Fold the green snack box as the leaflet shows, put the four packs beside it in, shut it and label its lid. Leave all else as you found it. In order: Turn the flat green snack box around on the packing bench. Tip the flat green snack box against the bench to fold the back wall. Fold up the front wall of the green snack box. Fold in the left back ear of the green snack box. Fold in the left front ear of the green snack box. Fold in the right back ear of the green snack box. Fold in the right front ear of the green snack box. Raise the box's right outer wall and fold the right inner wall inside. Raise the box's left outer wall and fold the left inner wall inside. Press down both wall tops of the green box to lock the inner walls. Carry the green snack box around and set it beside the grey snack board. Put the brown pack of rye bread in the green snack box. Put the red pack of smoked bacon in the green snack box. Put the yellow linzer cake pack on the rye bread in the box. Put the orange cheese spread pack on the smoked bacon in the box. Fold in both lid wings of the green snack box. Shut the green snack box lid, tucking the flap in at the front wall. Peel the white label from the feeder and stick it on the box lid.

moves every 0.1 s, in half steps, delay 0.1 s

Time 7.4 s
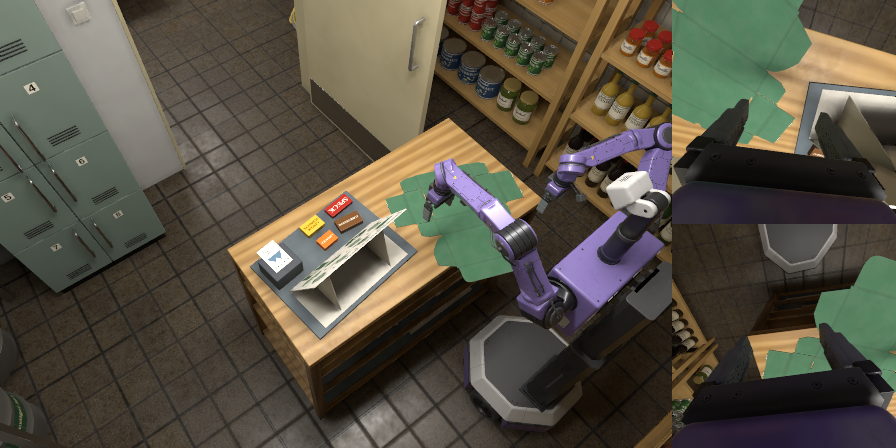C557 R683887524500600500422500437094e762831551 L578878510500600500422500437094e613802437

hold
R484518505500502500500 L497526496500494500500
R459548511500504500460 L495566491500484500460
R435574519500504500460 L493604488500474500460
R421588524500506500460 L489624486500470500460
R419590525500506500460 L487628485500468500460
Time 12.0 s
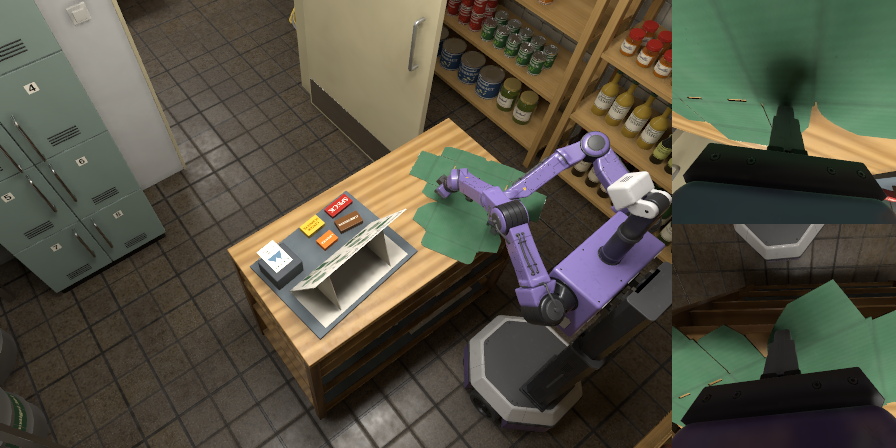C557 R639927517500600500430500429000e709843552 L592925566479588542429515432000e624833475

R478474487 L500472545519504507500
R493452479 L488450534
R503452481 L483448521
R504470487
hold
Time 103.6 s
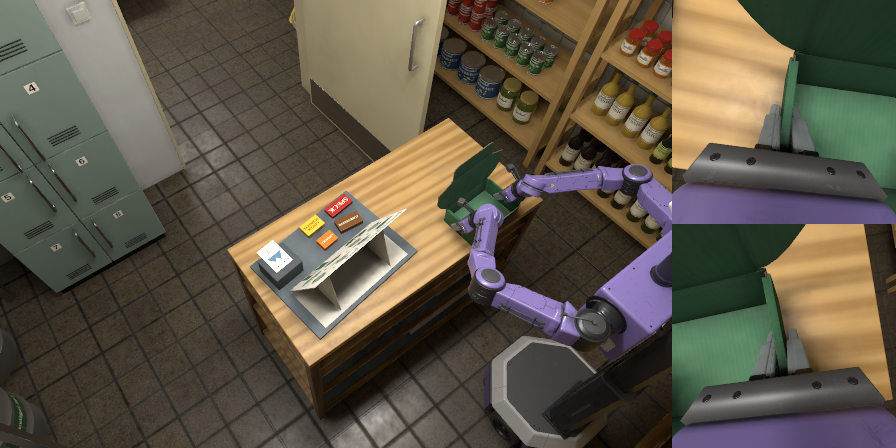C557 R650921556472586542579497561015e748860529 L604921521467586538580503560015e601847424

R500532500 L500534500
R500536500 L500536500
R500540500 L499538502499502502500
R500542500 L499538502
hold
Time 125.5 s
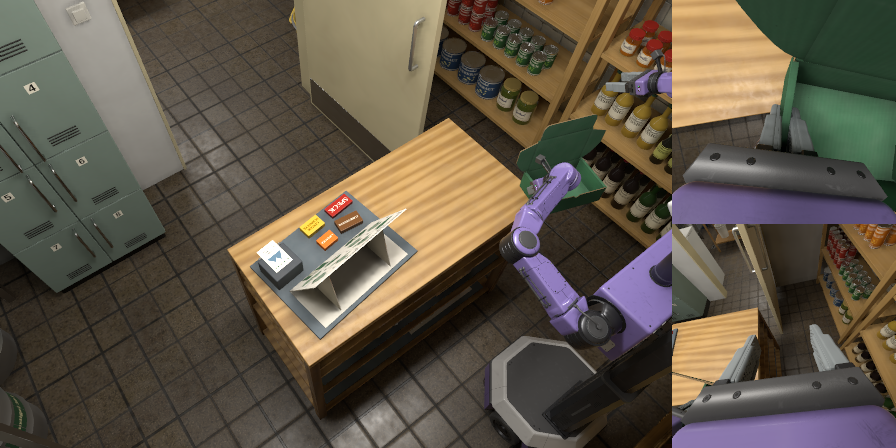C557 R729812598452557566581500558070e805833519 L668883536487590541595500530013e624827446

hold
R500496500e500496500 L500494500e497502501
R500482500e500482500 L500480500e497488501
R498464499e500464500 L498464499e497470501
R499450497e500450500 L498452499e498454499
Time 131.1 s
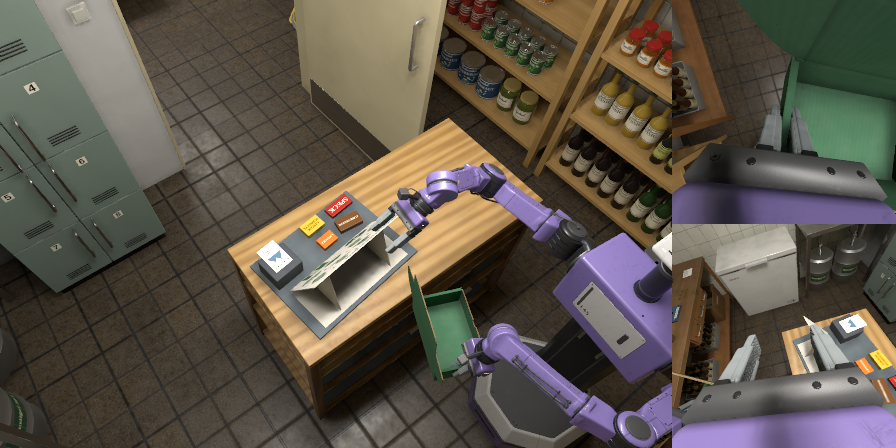C557 R518802434428557460451500587070e604823500 L574873366457590492481500598013e656819312

B540500505
B544500505
B548501505
B553501505
B558501504
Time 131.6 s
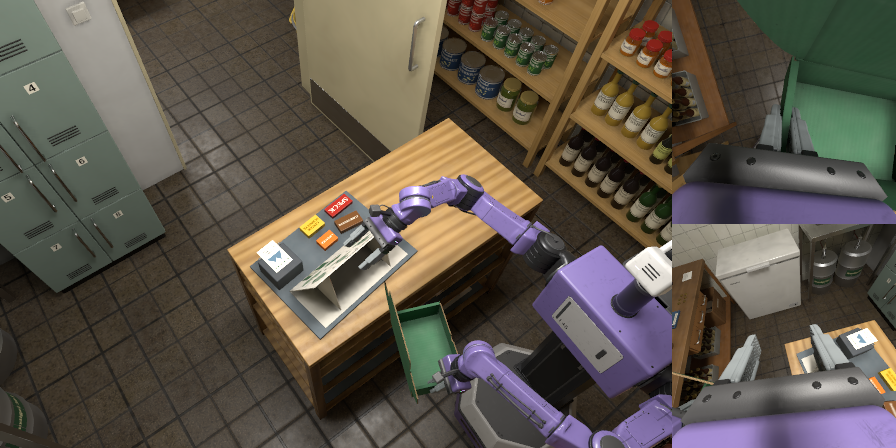C557 R498802420429557459450500586070e582823486 L555873353458590491480500598013e637819299

B562500503
B565500504
L498500499 B567500504
B570501506
B572501506
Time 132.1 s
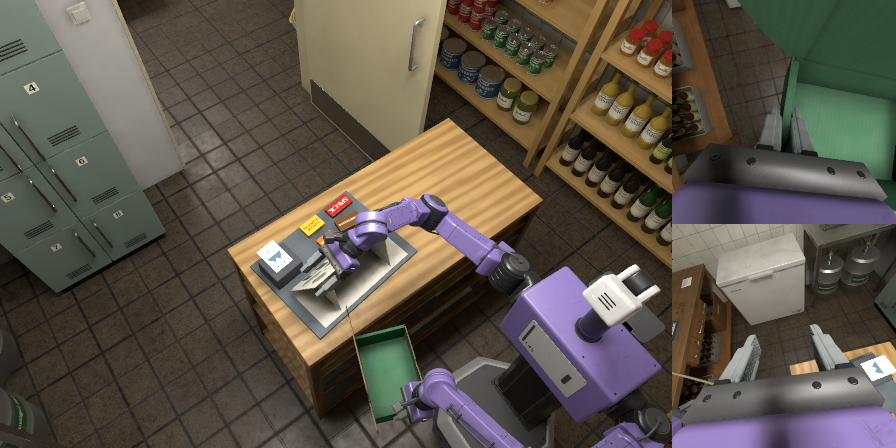C557 R472803403430557458449500586070e558823471 L529873336458590490479500598013e614819285

B574501504
B575500503
R500500500 B576500504
B576500505
B576501506
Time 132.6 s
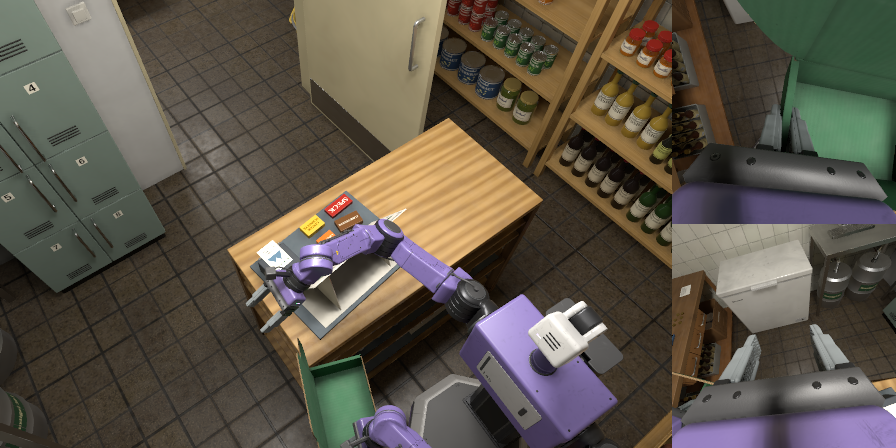C557 R438802379430557457447500585070e522823449 L496873313458590490477500597013e583819263

B576501506
B575501505
B574500503
B572500504
B569500504
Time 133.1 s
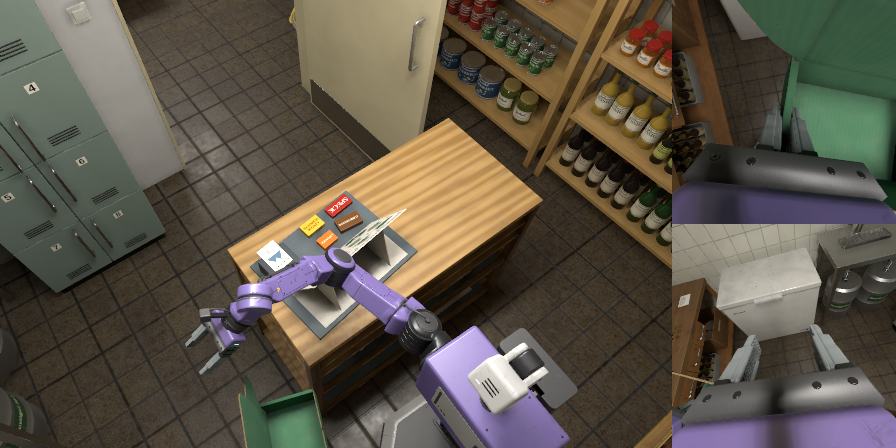C557 R404802353431557455446500584070e487823425 L464873289458590489475500597013e551819241

B566500505
B563500505
B560500505
B556500504
B552500504
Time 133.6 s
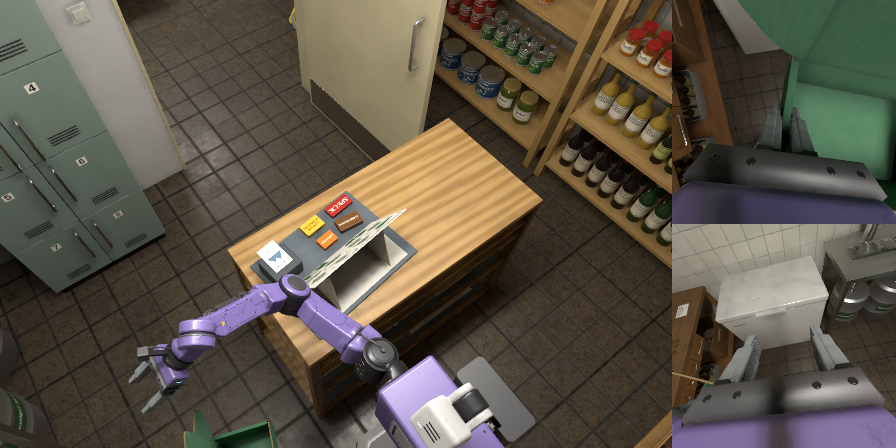C557 R375803331432557454444500583070e457823405 L436873268458590488473500596013e524819221

B547500504
B543500503
B538500503
B532500503
B526500502
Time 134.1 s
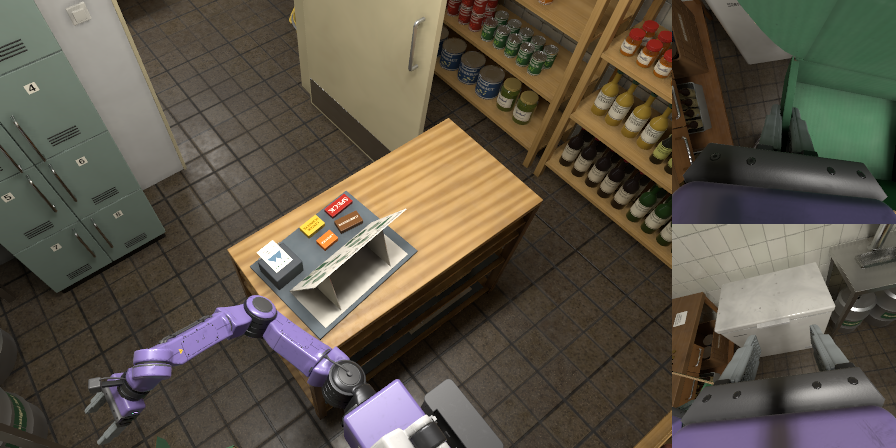C557 R354803315433557454443500582070e436823390 L416873253459590488472500596013e505819207

B521500501
B516500501
B510500500
hold
B504500494
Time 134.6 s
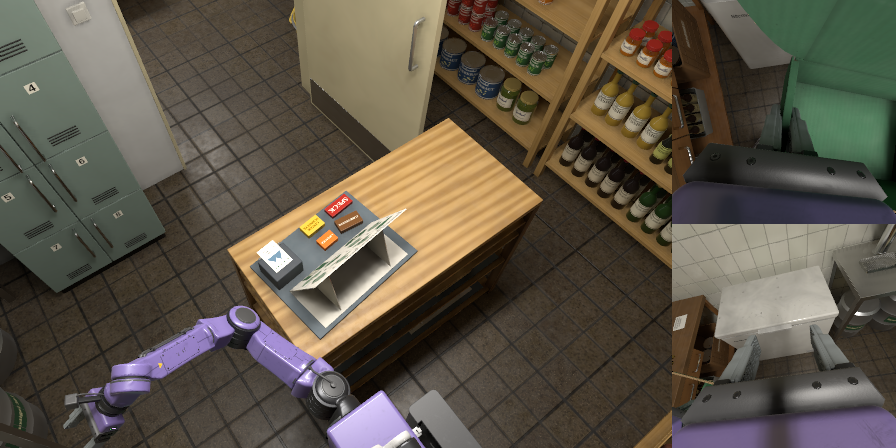C557 R345803308433558453443500582070e427823383 L407874246459590488471500596013e497819201

B510500486
B518500475
R493504501 B526499466
L492504498 B533499457
L493502501 B540499450
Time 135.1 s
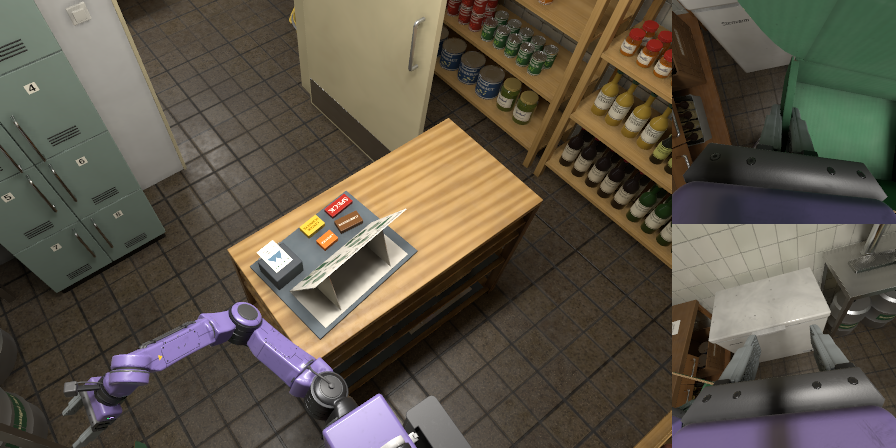C557 R341802319429557459450500586070e426823388 L397873252457590491479500598013e478819200

B545498443
R501500503 B551497434
B555497428
L498502504 B559496425
B561496421
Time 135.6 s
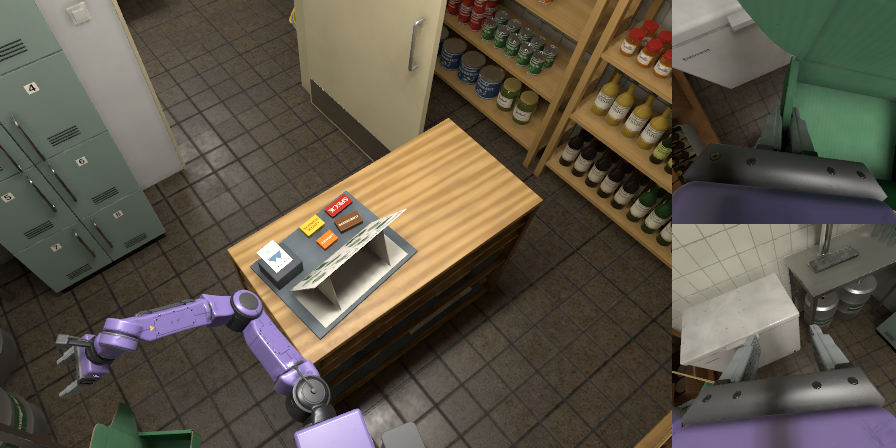C557 R327802351422557476471500596070e427823399 L366873272457590501502500600013e431819204

B564495418
L501498503 B565495417
R503500504 B565495416
B564495419
B562495421
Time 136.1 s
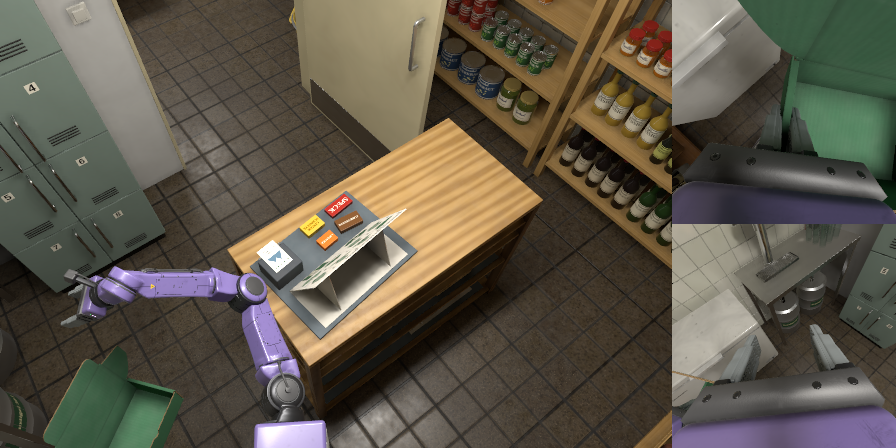C557 R321802396418557501501500600070e431823412 L335873310459590514532500595013e376819225

B559495424
B556496429
B552496435
L503498499502500501500 B547497441
R501498498 B541497448
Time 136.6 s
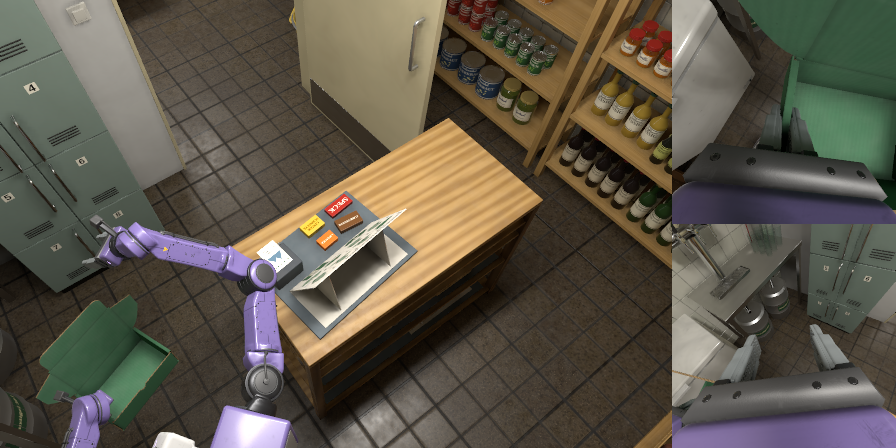C557 R326803433421557521525500597070e436823420 L319873346464590523554500584013e343819249

B534498458
R502496496 B527498466
L503496495 B520499476
B513499485
R499496493 B505499493
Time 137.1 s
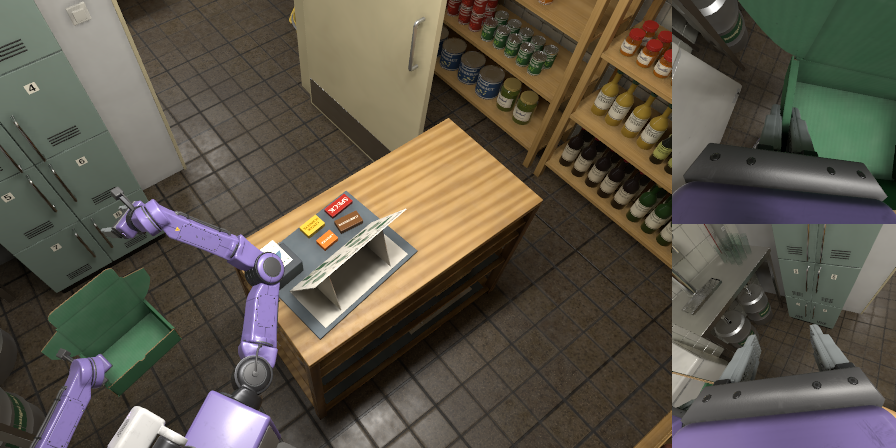C557 R334803456425557533540500592070e440823426 L313873370468590529567500574013e321819271

hold
hold
hold
L500500500
R499502502
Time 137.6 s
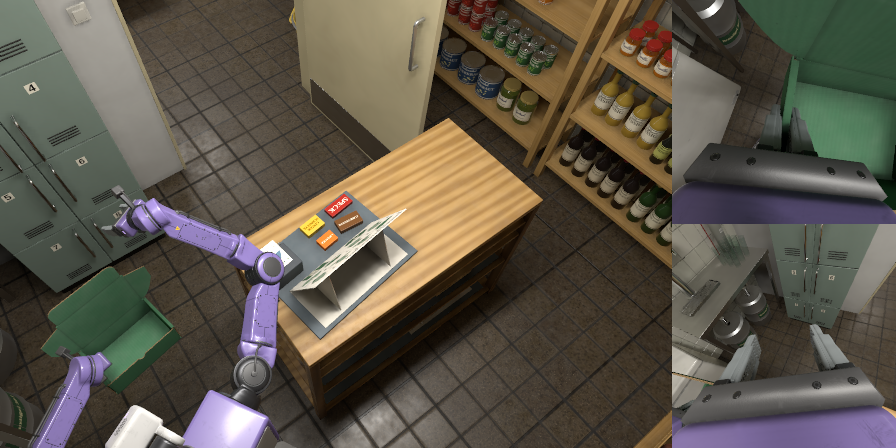C557 R335802455425557533541500591070e440823426 L313873370468590530567500574013e321819271

hold
hold
hold
B501500499
B505500497
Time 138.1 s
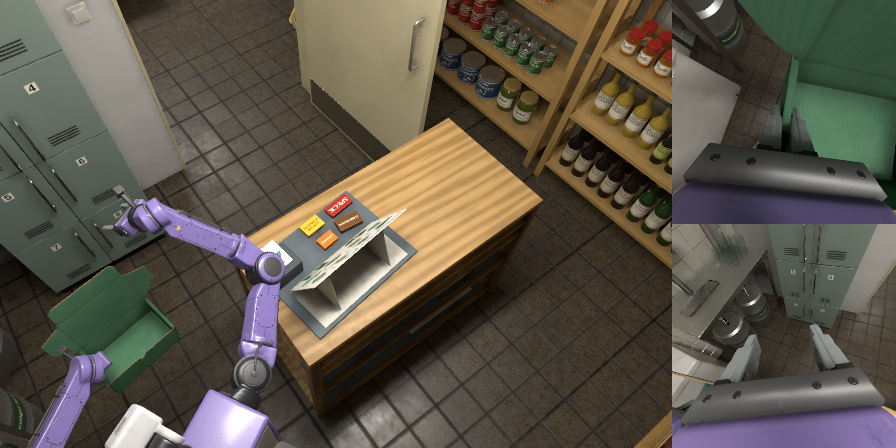C557 R335802456425557533541500591070e440823425 L313873371468590530567500574013e320819271

B510500494
B516500492
B522500491
B528500489
B533500486
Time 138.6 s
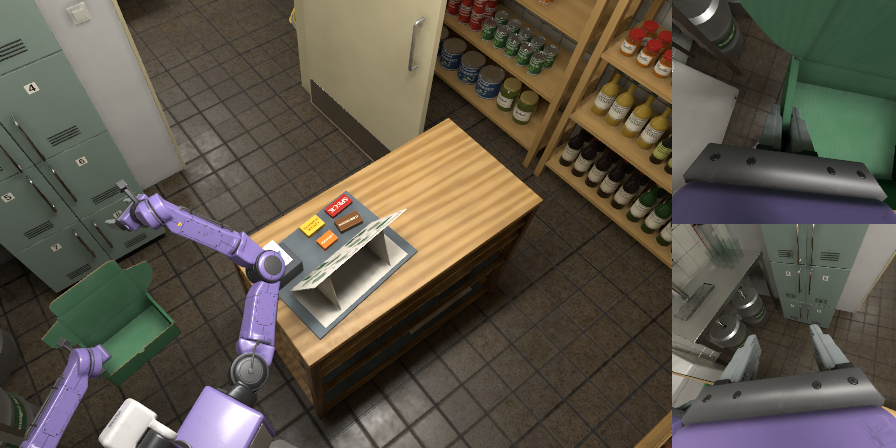C557 R335802463427557536544500590070e438823429 L310873379469590531570500571013e311819280

B538500482
B542500478
B547500475
R501502503 B551499471
L499500502 B556499468
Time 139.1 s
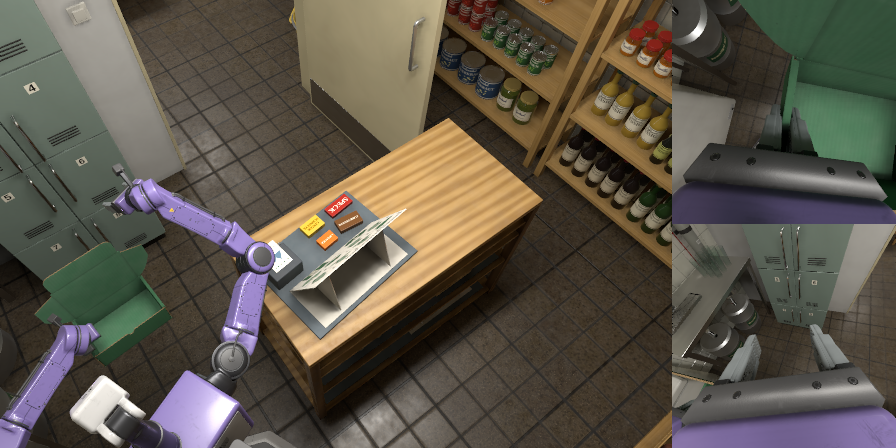C557 R330802479430557542552500586070e430823438 L298873398471590533576500565013e290819301

B559499466
L501500503 B563499464
B566498460
B568498458
R501500503 B570497457
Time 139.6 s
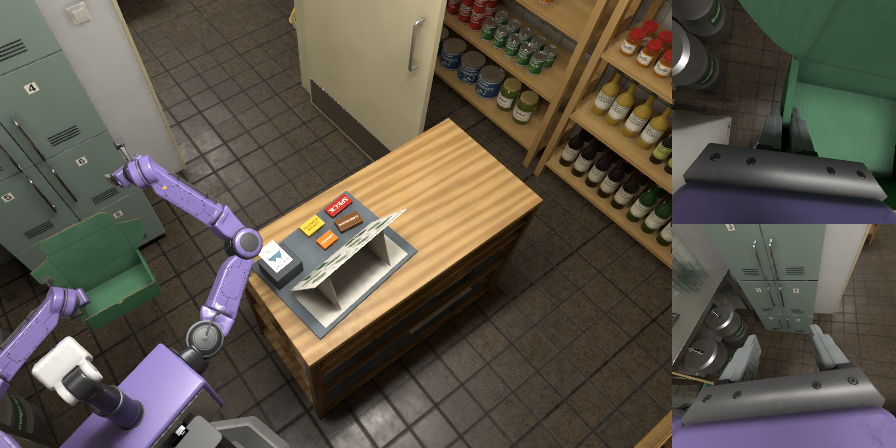C557 R327802503435557550561500579070e422823448 L285873425476590536583500556013e269819327

B573497456
B575497456
B576497457
B576497455
B576497455
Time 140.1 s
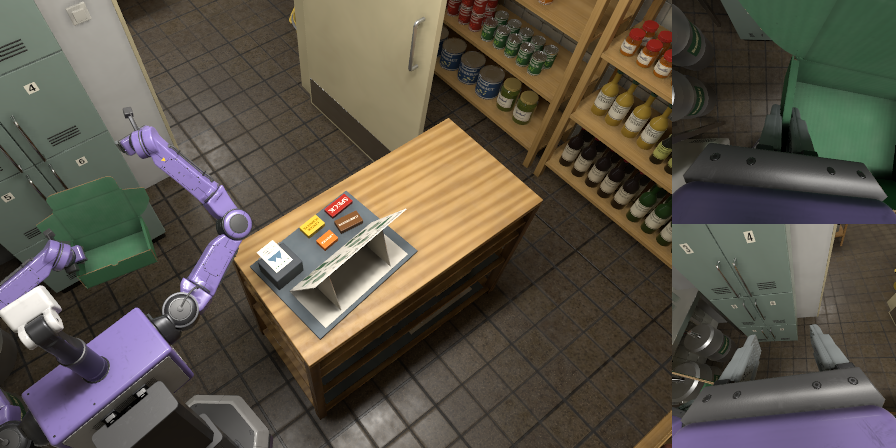C557 R328802535444557560573500568070e413823465 L275873465482590540591500542013e243819371

B576497455
B576497455
B575497456
B574497457
B572497458
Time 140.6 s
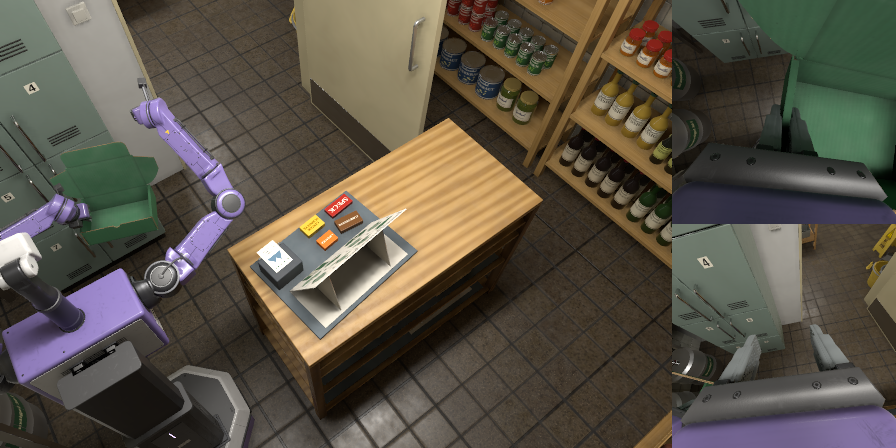C557 R335802570456557569584500554070e406823488 L270873511489590542597500524013e220819429

B569497459
B566497461
B564497463
B561497466
B557498468
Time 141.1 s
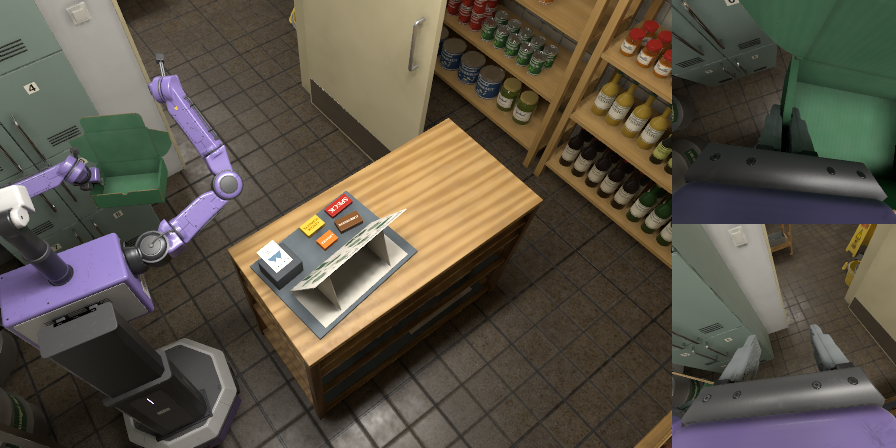C557 R347802597467557575591500540070e404823505 L274873548496590543600500510013e212819474

B553498471
B549498473
B544498475
B539499479
B534499483
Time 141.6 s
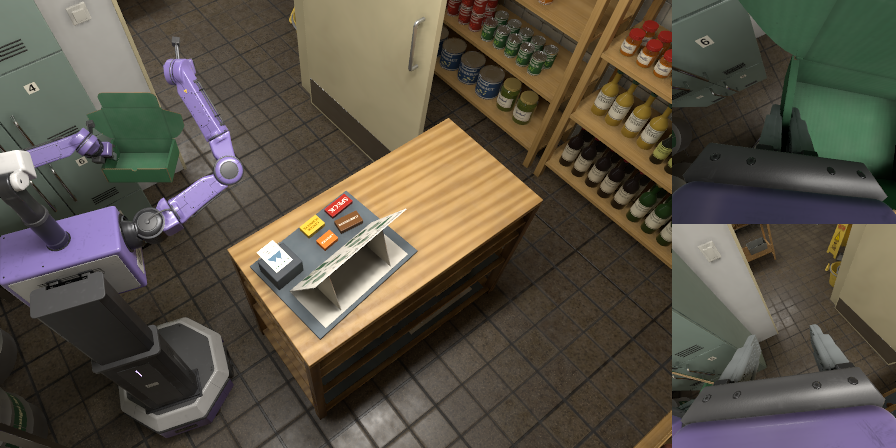C557 R357803616475557578595500530070e404823517 L279873576501590544600500498013e210819507

R497498496 L497498496 B529499486
B524499488
B518499492
B512500495
B507500497
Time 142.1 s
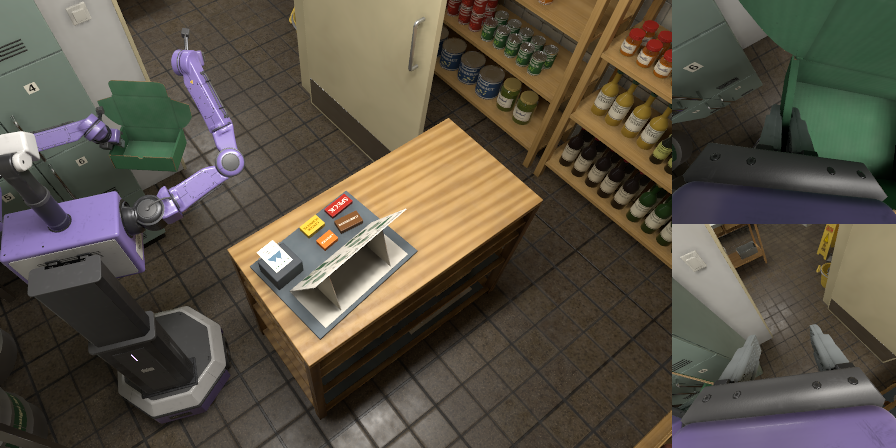C557 R362803625479557579597500525070e405823523 L282874588503590543600500494013e209819520

hold
hold
L501498498
hold
hold
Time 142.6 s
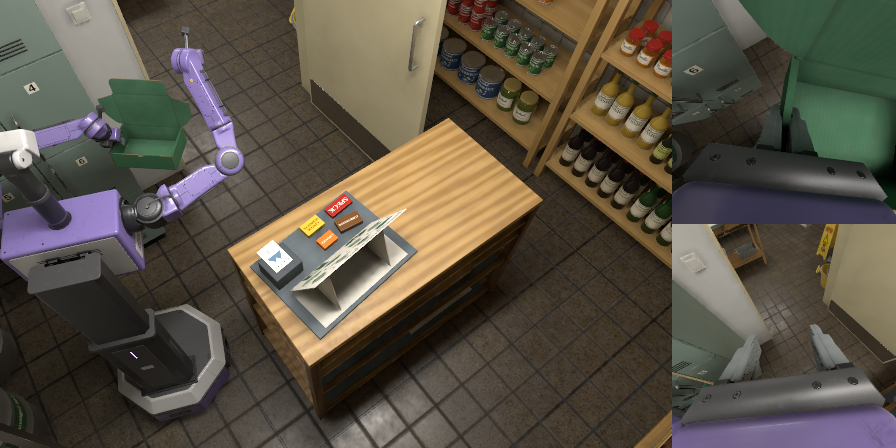C557 R362802626479557579597500525070e404823524 L282873590503590544600500493013e209819522

hold
hold
hold
hold
B504500495
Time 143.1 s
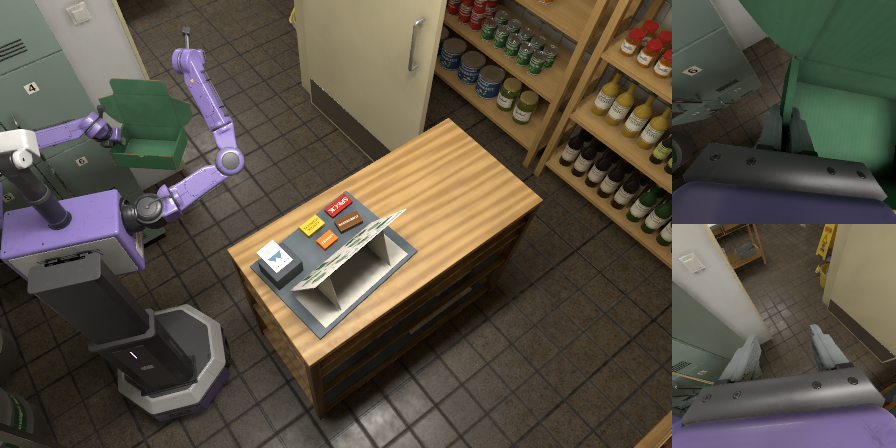C557 R363802626480557579597500525070e405823524 L283873590503590544600500493013e209819522

B510500484
B519500471
R504504504 B527499460
L504502506 B534499450
L504502504 B539498442
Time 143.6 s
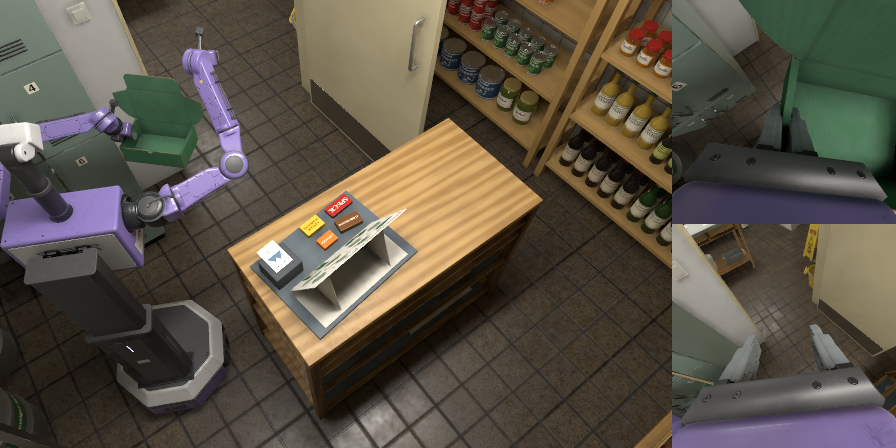C557 R378802625488557581599500515070e409823521 L295873598508590543599500483013e214819536

B544498434
R503500499 B547497427
B549497423
R505500498 B550497422
L503500499 B550497423
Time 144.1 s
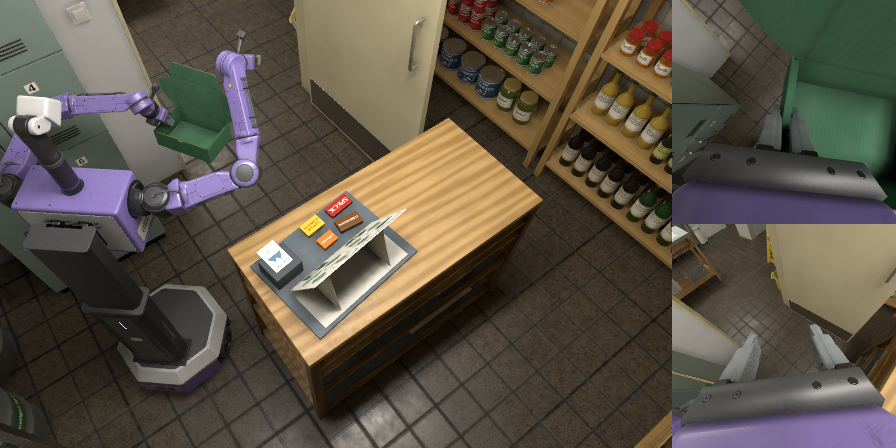C557 R417802621509557581599500489070e419823512 L330873616518590540591500458013e234819575

B548497425
B544497430
R499498497 B539497439
R497498496 B533498449
B526499461
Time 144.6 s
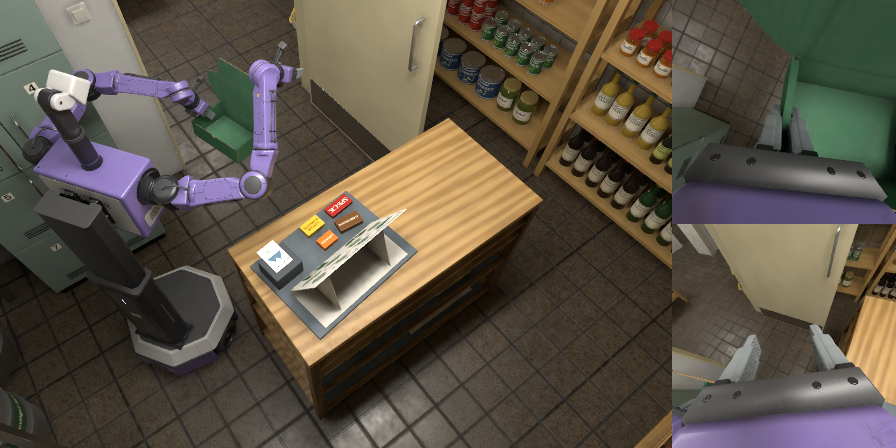C557 R456803606530557576593500463070e429823499 L370874624528590533576500435013e271819613

R494498499 B518499472
R493496501 L494496499 B510499483
R491496500 L494496499 B505499493
B506499497
B513499496
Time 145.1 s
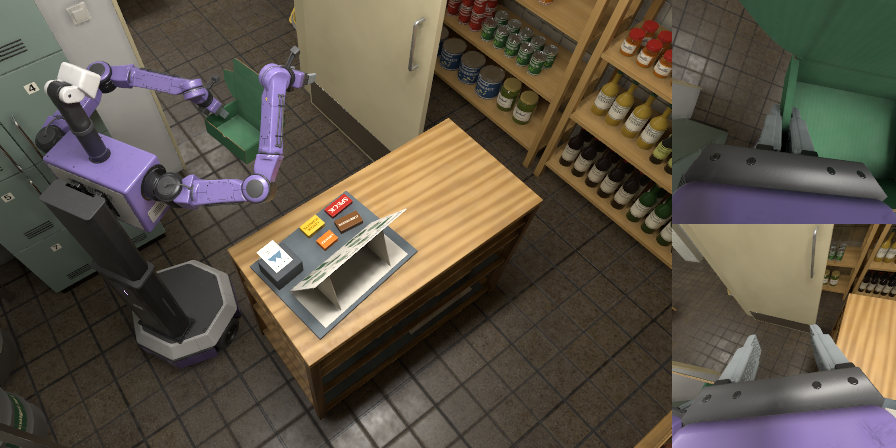C557 R463802602535557574591500458070e431823497 L378873625530590532573500431013e279819620

B522499495
L504504506 B531499496
B539499498
B546500497
B551500496
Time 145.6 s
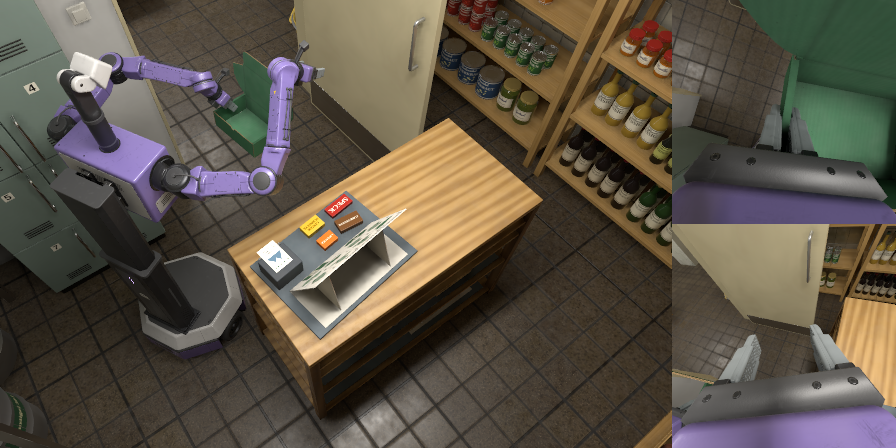C557 R472802611537557573589500455070e435823505 L387873636531590531571500429013e286819631

B557500493
R502500501 B562499491
B566499490
B569500490
B571500491
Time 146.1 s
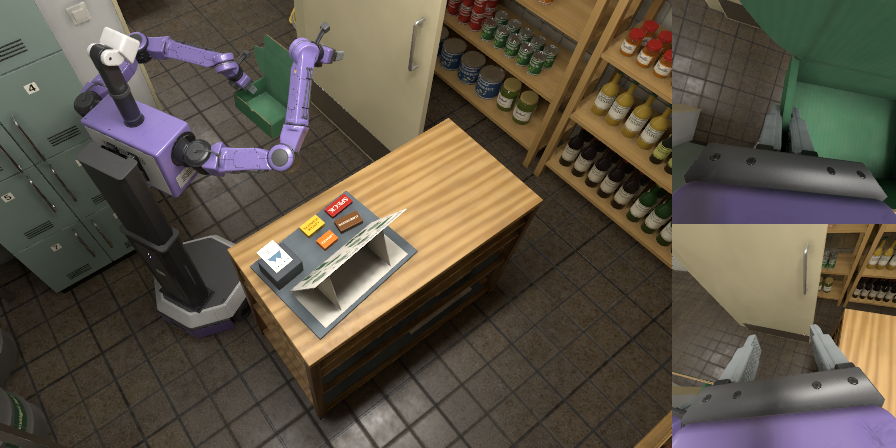C557 R492802635540557572588500452070e452823533 L408873664532590530568500427013e309819666

B573500489
B574499487
B573499487
B571499488
B569500489
